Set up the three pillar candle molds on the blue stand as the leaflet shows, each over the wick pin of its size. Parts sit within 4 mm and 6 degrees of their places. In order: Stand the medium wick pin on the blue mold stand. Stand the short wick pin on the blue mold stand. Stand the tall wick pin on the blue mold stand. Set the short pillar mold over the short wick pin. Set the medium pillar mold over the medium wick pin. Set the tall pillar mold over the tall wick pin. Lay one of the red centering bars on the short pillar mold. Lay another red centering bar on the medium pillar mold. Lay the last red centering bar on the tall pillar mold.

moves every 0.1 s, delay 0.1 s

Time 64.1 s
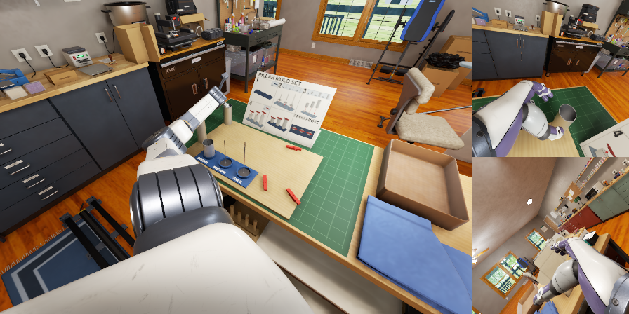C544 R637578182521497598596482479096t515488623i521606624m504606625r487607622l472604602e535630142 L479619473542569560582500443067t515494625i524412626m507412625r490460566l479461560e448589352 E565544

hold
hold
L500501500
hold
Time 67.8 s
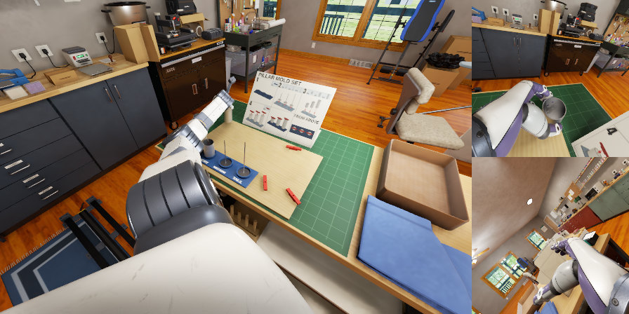C544 R637578182521497598596482479096t515488623i521606624m504606625r487607622l472604602e535630142 L486622476542568560582500442045t515486625i524427625m506426625r490460560l479460554e458591355 E565544

L500480456500503500500
L499479453500503499500
L499479452500503499500r500499498l500499499
L499480452500503500500
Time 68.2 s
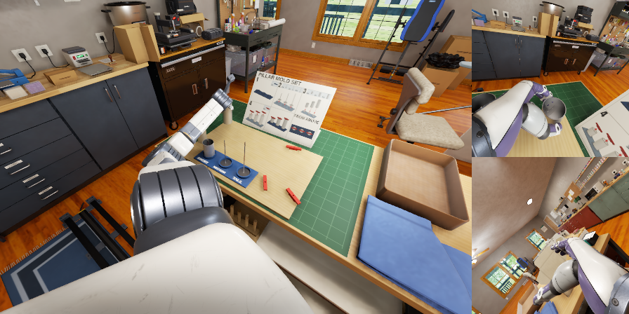C544 R637578182521497598596482479096t515488623i521606624m504606625r487607622l472604602e535630142 L486613457544568558579500439045t515486624i524427625m506426625r490459558l479459552e444599343 E565544

L500480452499504500500e479511476
L500480453499504500500r499498499e481508478
L500480452500504500500e484508477
L500480452500504500500e487508478
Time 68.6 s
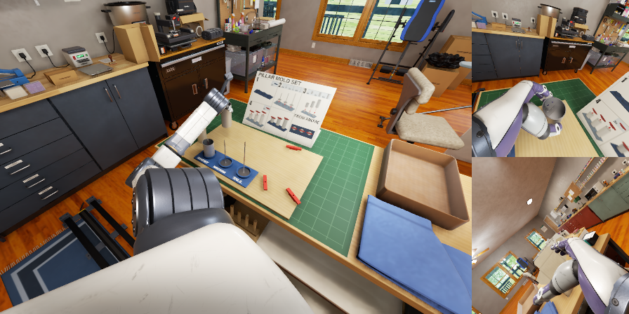C544 R637577182521497598596482479096t515488623i521606624m504606625r487607622l472604602e535630142 L486604436547568556576500435045t515486624i524427625m506426625r490458556l478458551e435605333 E565544

L500480453499504500500e489507480
L500480452499503500500e490506482
L500480452500503500500e491505483
L500482455e493505485
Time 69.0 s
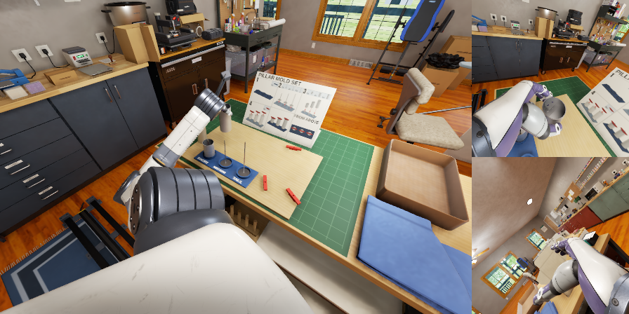C544 R637578182521497598596482479096t515488623i521606624m504606625r487607622l472604602e535630142 L486594412550568553573500431045t515486624i524427625m506426625r490457556l478458551e429609322 E565544

L500486459499502500500e495505487
L500496470e496505487
L500504482e497505488
L500504492
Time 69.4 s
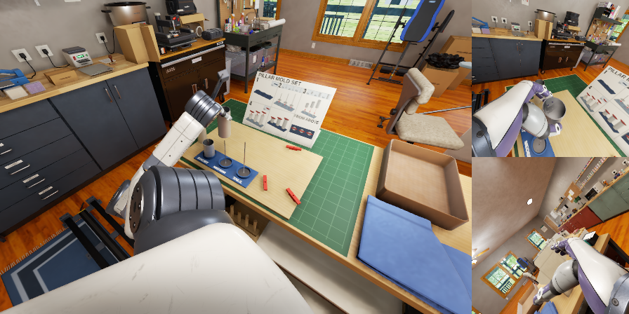C544 R637578182521497598596482479096t515488623i521606624m504606625r487607622l472604602e535630142 L486590397551569552571501430045t515486624i524427625m506426625r490457556l478458551e427611316 E565544

hold
hold
L500502502499501500500
L500504503498501500500
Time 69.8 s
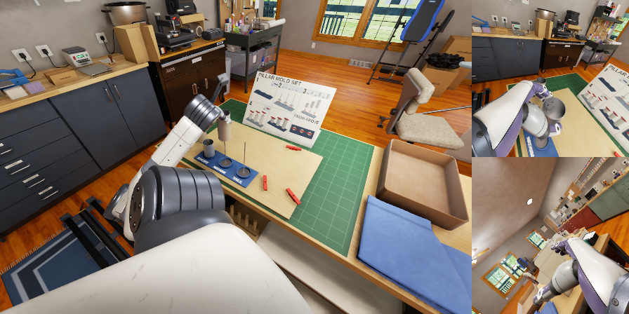C544 R637578182521497598596482479096t515488623i521606624m504606625r487607622l472604602e535630142 L486591395551569551571500430045t515486624i524427625m506426625r490457556l478458551e427611316 E565544

L500506502498500500500
L500508500
L500510500
L500511499
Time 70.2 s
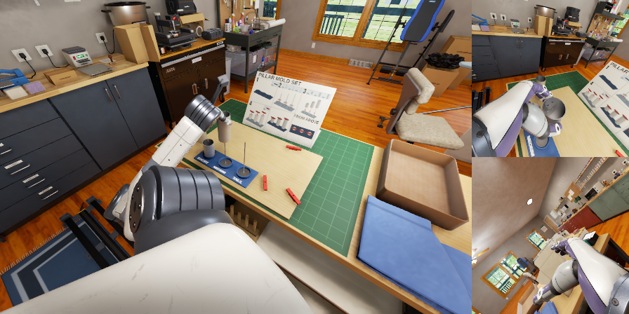C544 R637578182521497598596482479096t515488623i521606624m504606625r487607622l472604602e535630142 L486593396551570550571499429045t515486624i524427625m506426625r490457556l478458551e427611315 E565544

L500517499
L500524500e496506483
L500529500e496506481
L500532500e498508479
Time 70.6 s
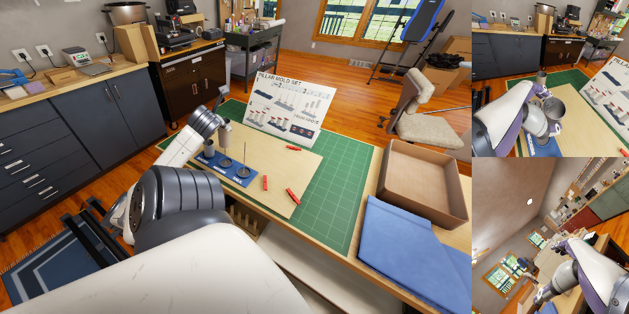C544 R637578182521497598596482479096t515488623i521606624m504606625r487607622l472604602e535630142 L486603396551570550571499429045t515486624i524427625m506426625r490457556l478458551e426615307 E565544

L500533500e500508479
L500533500
L500532499
L500529499
